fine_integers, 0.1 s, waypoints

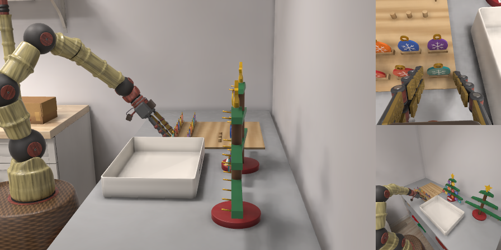R 574 200 892, 62 -18 -76, -29 -96 0, 56. Base. Camera 351 -1554 1410, 17 95 -26, 98 -18 -3
57391,19951,89220,28298,-4120,10371,5646,0,0,0

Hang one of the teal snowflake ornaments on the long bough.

58261,19645,88109,28304,-4078,10329,5646,-48,-84,9
